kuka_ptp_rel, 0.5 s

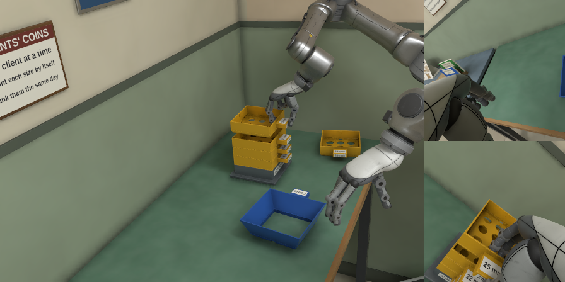R joints 115 83 -110 121 -109 81 -79, 536 -350 202, 1 -5 -100, 75 -66 4, 32, tips 14 25 134, 27 73 135, 8 74 136, -11 46 60. L joints 65 67 -45 135 63 -94 76, 580 215 240, 0 0 -100, -100 0 0, 104, tips 9 10 133, 25 -112 135, 6 -113 135, -11 -113 131. Torso joints 638. Base. Camera 1003 924 807, -16 -89 -44, -97 22 -10

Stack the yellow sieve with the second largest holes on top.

R: PTP_REL {A1 -1.49, A2 -2.42, A3 -0.59, A4 1.03, A5 -2.73, A6 1.52, A7 3.72}
R: GRIP(17.5)
L: PTP_REL {A1 0.01, A2 0.02, A3 0.02, A4 0.06, A5 0.01, A6 -0.02, A7 0.04}
